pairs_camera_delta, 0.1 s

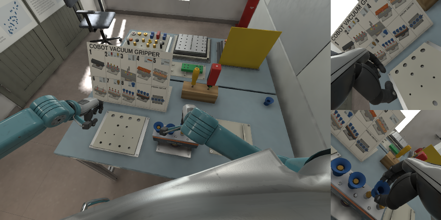R 79 58 571, 0 56 83, 13 -82 55, 31, tips 16 23 124, 25 68 125, 7 69 125. L -280 31 625, 0 56 83, -18 81 -55, 14, tips 17 -26 106, 17 -68 108, 6 -44 74. Base. Head -17 56. Camera 673, 0 -56 -83

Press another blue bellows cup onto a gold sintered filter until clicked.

R: position x=-8 y=+6 z=+0 rotation rx=-0.3 ry=-0.6 rz=-0.4 grip=-15 thumb thumb_x=+5 thumb_y=+39 thumb_z=-16 index index_x=-3 index_y=-21 index_z=-7 middle middle_x=-1 middle_y=-20 middle_z=-8 | L: position x=+0 y=+0 z=+0 thumb thumb_x=+0 thumb_y=+0 thumb_z=+0 index index_x=+0 index_y=+0 index_z=-1 middle middle_x=+0 middle_y=+0 middle_z=+0 | base forward=+0 left=+0 turn_left=+0.0 | head pan=+0.1 tilt=-0.1
